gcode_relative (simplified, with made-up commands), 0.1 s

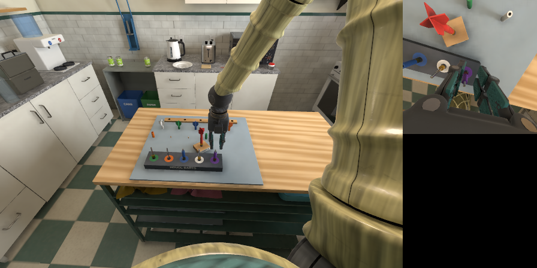R 589 -297 124, 0 0 -100, -41 -91 0, 28. Base. Head -23 41. Camera 127 -32 635, 70 -29 -66, -38 -92 0

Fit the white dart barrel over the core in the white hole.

G91 G1 X17.1 Y-15.6 Z-1.9
